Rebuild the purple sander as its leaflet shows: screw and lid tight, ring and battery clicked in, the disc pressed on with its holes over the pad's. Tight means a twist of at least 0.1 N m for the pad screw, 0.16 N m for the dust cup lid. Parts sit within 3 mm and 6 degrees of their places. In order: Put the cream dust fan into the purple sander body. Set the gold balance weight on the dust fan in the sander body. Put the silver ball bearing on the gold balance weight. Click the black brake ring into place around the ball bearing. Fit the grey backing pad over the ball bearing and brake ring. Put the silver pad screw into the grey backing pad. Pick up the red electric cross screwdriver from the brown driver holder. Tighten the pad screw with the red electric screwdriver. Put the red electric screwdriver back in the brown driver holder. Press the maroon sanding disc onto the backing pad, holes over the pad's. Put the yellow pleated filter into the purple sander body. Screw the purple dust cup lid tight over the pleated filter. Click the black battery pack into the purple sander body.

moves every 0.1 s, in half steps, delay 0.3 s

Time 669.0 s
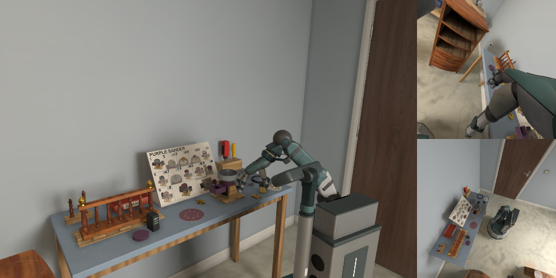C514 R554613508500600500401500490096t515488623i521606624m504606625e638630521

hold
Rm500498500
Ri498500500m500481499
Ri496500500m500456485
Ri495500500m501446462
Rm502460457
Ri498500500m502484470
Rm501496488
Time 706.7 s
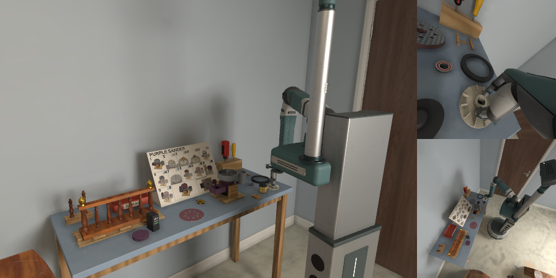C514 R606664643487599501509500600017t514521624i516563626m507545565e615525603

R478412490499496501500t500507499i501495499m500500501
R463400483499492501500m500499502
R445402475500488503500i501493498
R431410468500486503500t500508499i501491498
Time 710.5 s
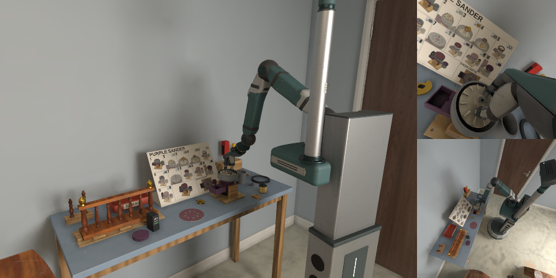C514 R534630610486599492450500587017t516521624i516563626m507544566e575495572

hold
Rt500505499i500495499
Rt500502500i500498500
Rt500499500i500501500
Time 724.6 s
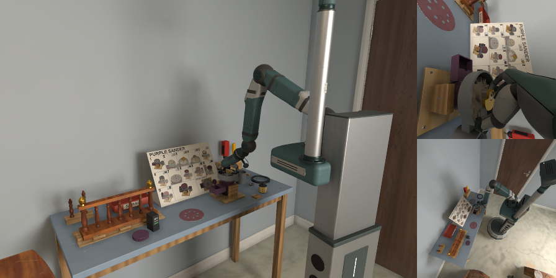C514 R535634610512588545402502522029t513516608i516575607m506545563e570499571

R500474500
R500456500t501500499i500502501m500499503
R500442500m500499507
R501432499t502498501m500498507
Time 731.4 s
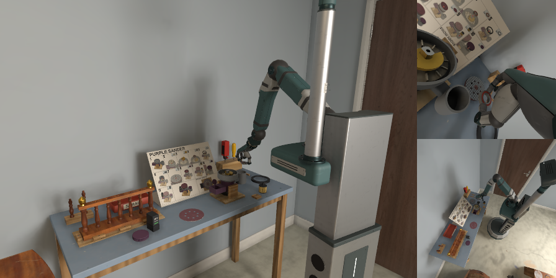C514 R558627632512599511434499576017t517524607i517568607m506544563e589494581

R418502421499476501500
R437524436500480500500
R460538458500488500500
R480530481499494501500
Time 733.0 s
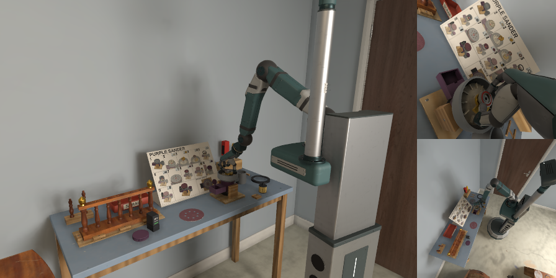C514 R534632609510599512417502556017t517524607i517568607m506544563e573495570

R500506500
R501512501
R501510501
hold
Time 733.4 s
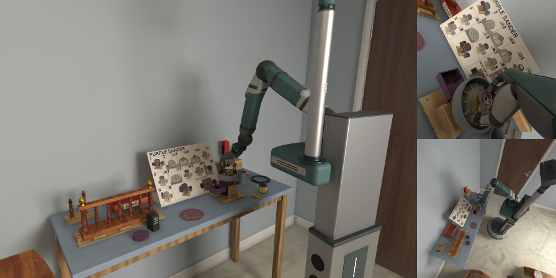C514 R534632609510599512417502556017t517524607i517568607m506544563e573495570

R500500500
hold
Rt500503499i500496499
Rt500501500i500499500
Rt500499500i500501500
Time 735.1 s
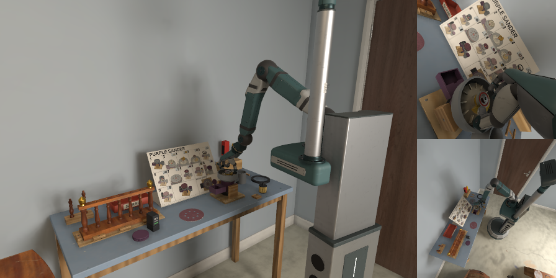C514 R534630609510599512417502556027t516518607i516576608m506543574e573494570

R500460500
R500484500
hold
hold
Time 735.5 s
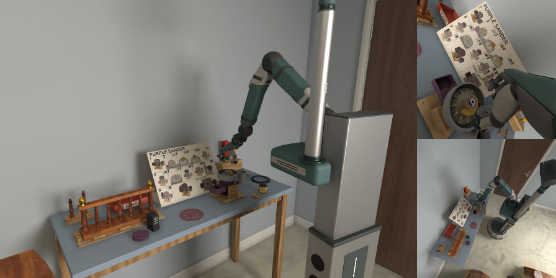C514 R534618609510599512417502556027t516518607i516576608m506543574e578486565

hold
Rt500498504i500503506m500500504
Rt501491512i500512514m499505522
Rt500480516i502523516m498527543
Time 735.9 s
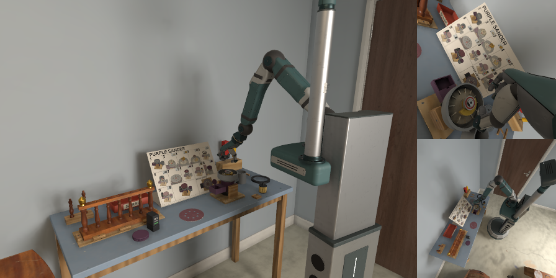C514 R534618609510599512417502556027t516518607i516576608m506543574e579484564

Rt500475511i504524508m498552543
Rt501480504i505514502m499554525
Rt499491500i503505500m500533506
Rt498496499i502501500m500516500
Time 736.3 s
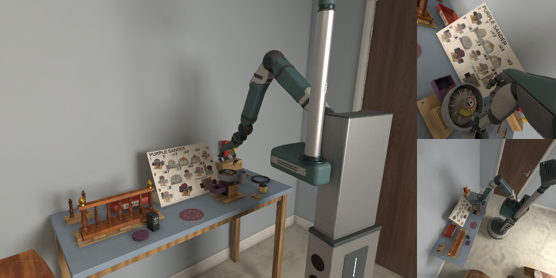C514 R534618609510599512417502556059t517503622i517597625m504558611e579484564

hold
hold
hold
R523500517500508500500t500510501i500496500m500494499
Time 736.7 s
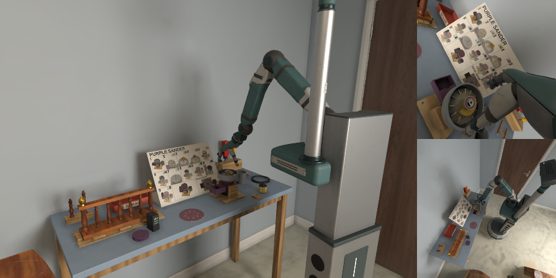C514 R534618609510599512417502556096t516489623i521604625m504604625e579484564

R545500535499516501500t500517502i500490500m500489500
R568510552497524503500t500515501m500488500
R582520564498530504500t500512500i500494498m500487500
R590530570497534506500t500511500i500492499m500488500
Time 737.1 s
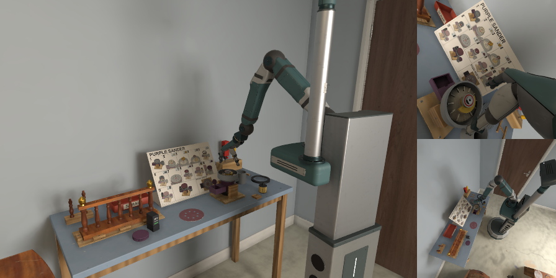C514 R537618611511599511419502559091t515494624i521599626m504602625e580484564

R593534570497536506500t500513500i500488500m500488500
R594536571497536506500t500512500i500487500m500488500
R593538570497534506500t500510500i500488500m500488500
R591542568497534506500t500509500i500488500m500488500
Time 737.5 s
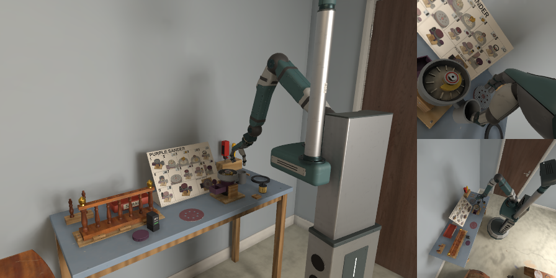C514 R553622624509599507434501575061t515511625i521587625m504586625e586487572

R590544567498534507500t500500499i500498500m500499500
R590546567500532506500t500505498i500496499m500498499
R589550565500530506500t500499500i500499500m500499500
R583558562500528506500t500504500i500496500m500497500
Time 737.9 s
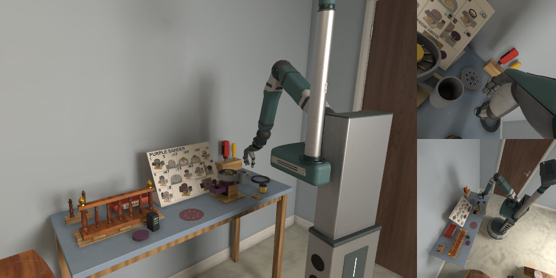C514 R571631638506600502455501589033t515523625i521571625m504571625e594494583

R578562556500526506500t500506500i500496500m500497500
R560562543500520503500t500502500i500498500
R538554527501512501500t500501500i500499500
R519532512t500498500i500501500m500501500
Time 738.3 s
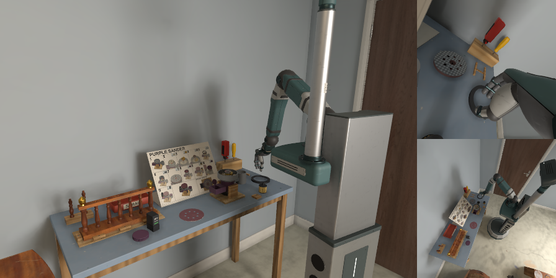C514 R587642651502600500475500597029t515525624i521569625m504570625e603505593

R507512505t500502500i500498500m500499500
Rt500499500i500500501m500499500
R501500499500500500500
Ri500501500
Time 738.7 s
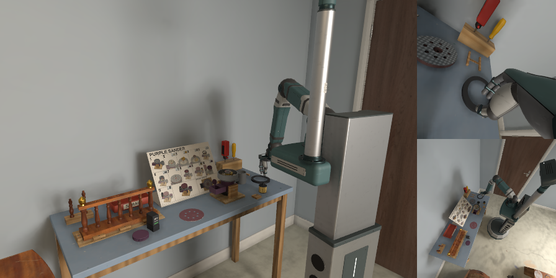C514 R594651656500600500483500599026t515527624i521567625m504569625e608515599

R500498500
hold
R500498500
R500498500
hold
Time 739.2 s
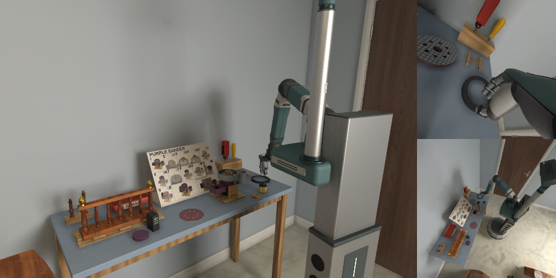C514 R594651656500600500483500599026t515526624i521568626m504568625e608515599

hold
hold
R500526500
R500548500
R500554500
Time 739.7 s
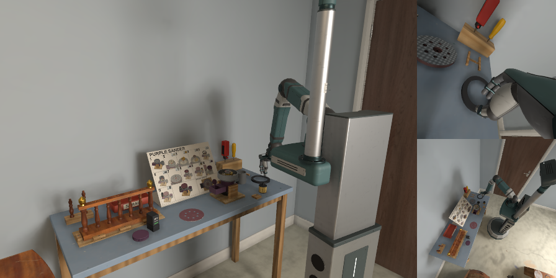C514 R594651656500600500483500599026t515526624i521568625m504568625e608515599

R500548500
R500540500
R500530500
R500518500
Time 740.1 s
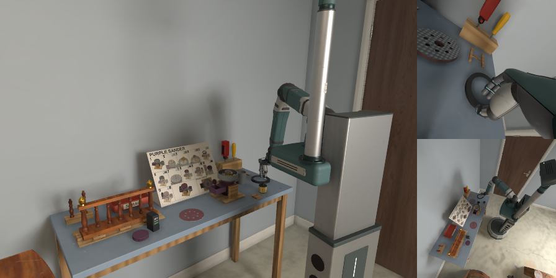C514 R594658656500600500483500599026t515526624i521568625m504568625e608522601

hold
hold
Rt500503500i500495500m500496500
hold
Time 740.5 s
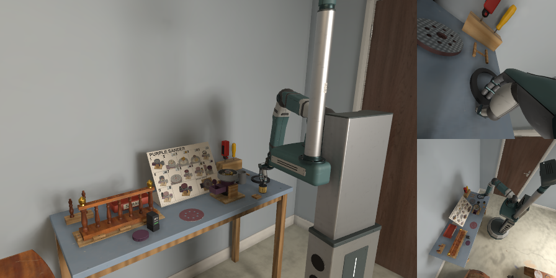C514 R594665656500600500483500599026t515526624i521568625m504568625e607528602

Rt500503501i500495500m500496501
Rt500503501i500495500m500496501
Rt500504500i500495500m500495500
Rt500506500i500494500m500494500
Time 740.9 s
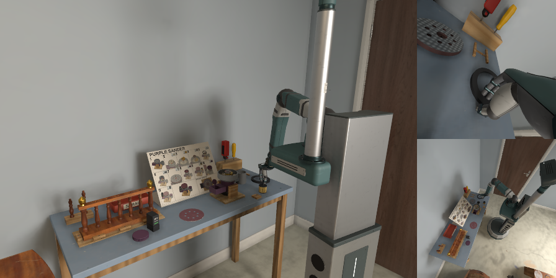C514 R594665656500600500483500599020t515529624i521564625m504564625e607528602

Rt500506500i500494500m500494500
Rt500501499i500498499m500499499
Rt500507497i500496498m500498498
Rt501514496i499493497m500497498
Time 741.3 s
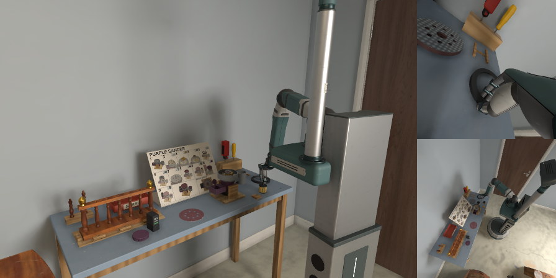C514 R594665656500600500483500599012t515532625i521558626m504559626e607528602

Rt501517495i499490497m500495498
Ri499490496
Ri500489496m501494498
hold
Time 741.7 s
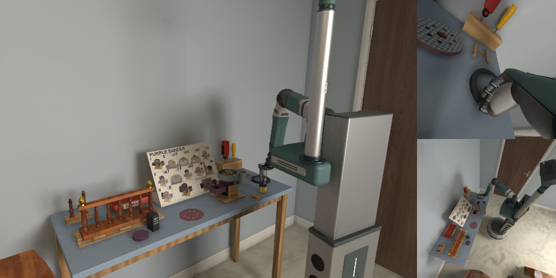C514 R594665656500600500483500599010t515533624i521558625m504558625e607528602

hold
hold
hold
R500502500
hold
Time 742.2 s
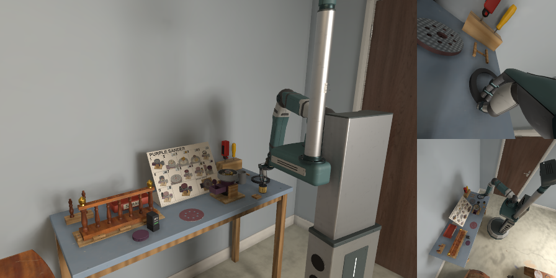C514 R594665656500600500483500599009t515533624i522557625m505558626e607528602

hold
R500494500
R500484500
R499460499
R495436494t502516494m500494497
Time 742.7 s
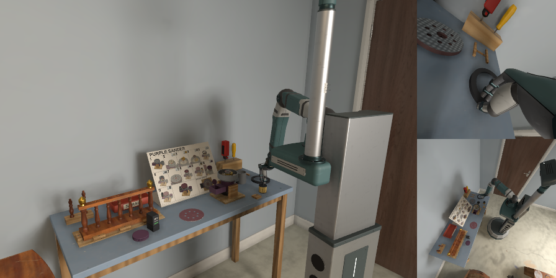C514 R594665656500600500483500599009t515533624i522557625m505558626e607528602

R484414482500496500500
R473402470500492500500
R461402457500490500500
R450412445500488500500
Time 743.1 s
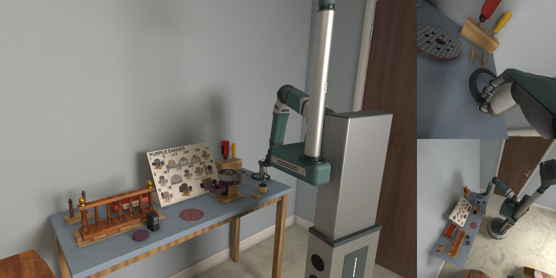C514 R594657655500600500483500598009t515533624i522557625m505558626e607521601

R439426436500484500500
R433436429499482499500
R427448423497480500500
R425458420499478501500
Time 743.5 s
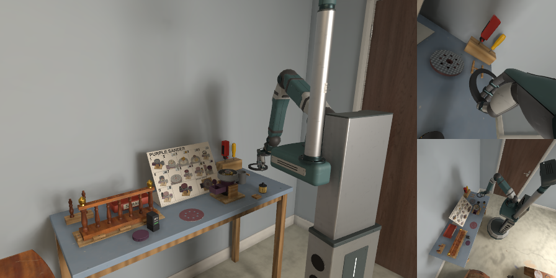C514 R587638647500600501476499597009t516533624i522557625m505558625e604502592

R422466417500476500500
R419474414500474500500
R417480414500474500500
R417488414499472501500
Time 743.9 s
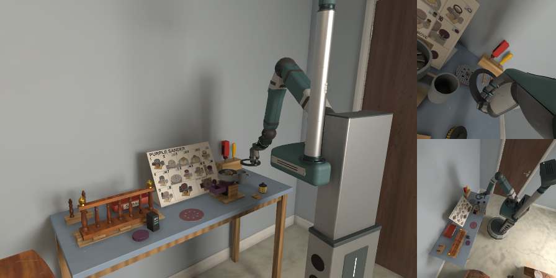C514 R573626631500600501463499593009t516533624i522557625m505558625e597490581

R417496411499472501500
R419506414499472501500
R434516430500476500500
R452522449500482500500
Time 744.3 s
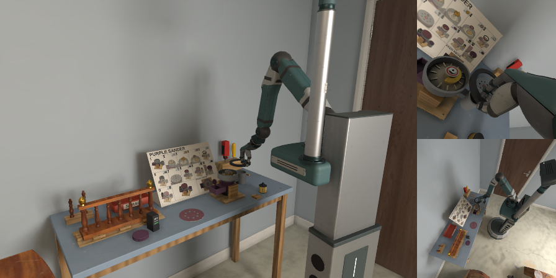C514 R555622612500600501443499582009t516533624i522557625m505558625e586484569

R472516472
R486506488499498501500
hold
R499500499
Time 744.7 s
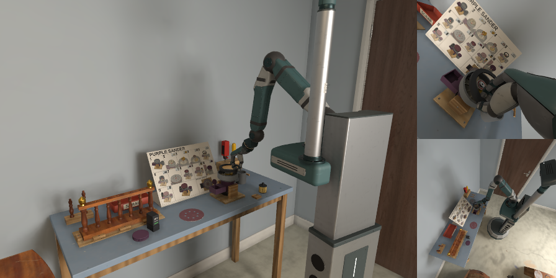C514 R544624600500600501432499573009t516533624i522557625m505558625e580486566

R500502500501500501500t503516495
R500510497510500508500
R502520496515498513500
R502522496512500511500
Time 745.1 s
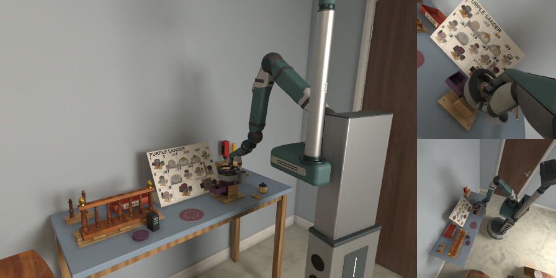C514 R543625598500600500431500573009t516533624i522557625m505558625e578487566

R501518499505500506500
R497510503
R495504507499500499500
R495500507493500493500
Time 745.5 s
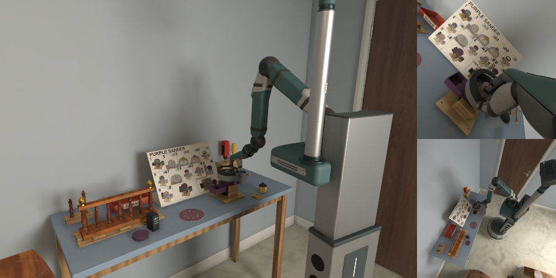C514 R543628598493599508431490572009t517533624i522557625m505558625e575491569

R497500506488500489500
R497498503490500492500
R499498501496500496500
hold
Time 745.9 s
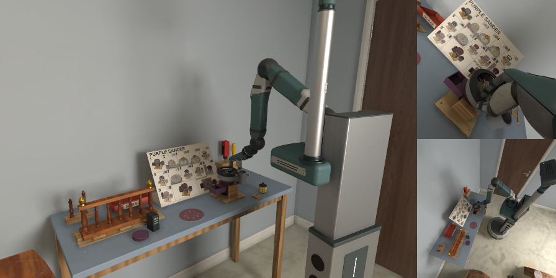C514 R542630599495600506431492572009t517533624i522557625m505557625e575492569

hold
Rt500512496i499493497m500497498
Rt500504499i500498499m500499499
Rt500499500i500501500m500501500
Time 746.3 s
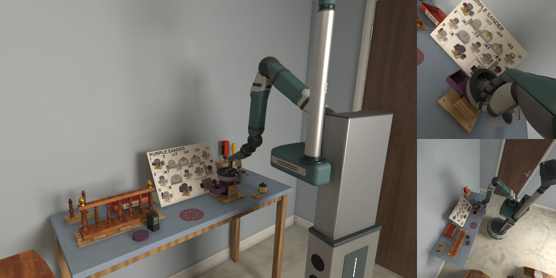C514 R542630598499600502431498572009t517532624i522557625m505557625e576491568

Rt500497500i500503500m500503500
Rt501496500i500505500m500505500
Rt500493499i500510500m500509500
Rt499495500
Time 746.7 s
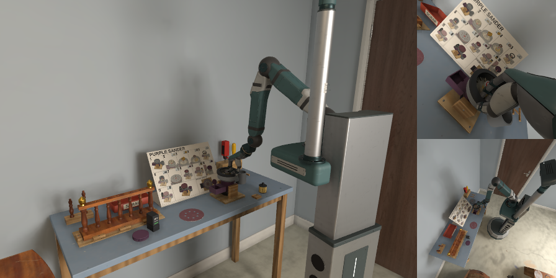C514 R542630599499600502431498572012t516531625i522557625m505558625e576491568

Rt499499500
R500498500
R500478500
R497460503t499495500i500506500m500507500
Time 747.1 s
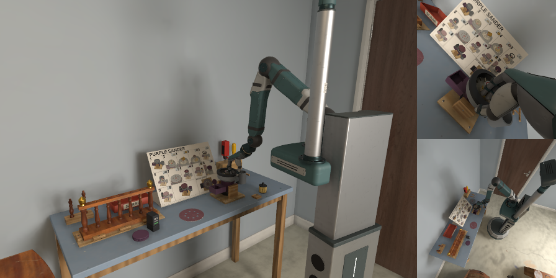C514 R542630599499600502431498572026t516525624i522566625m505566625e576491568

R492464510t499482500i500518500m500519500
R485482516499500499500t499471500i499528500m500526501
R481496520t500474500i499523500m500525500
R479500522i500515500
